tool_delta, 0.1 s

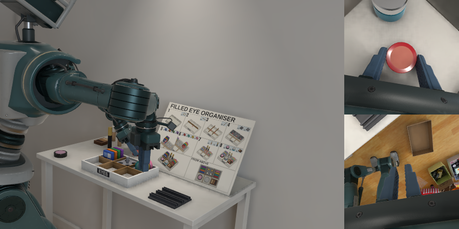R -60 445 1153, 0 100 0, 52 0 -86, 13. L -124 588 1714, 57 82 -8, -15 0 -99, 51. Base. Camera 604, 2 23 97, 100 -7 0

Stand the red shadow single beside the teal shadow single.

R500500500 L508507493497495506496
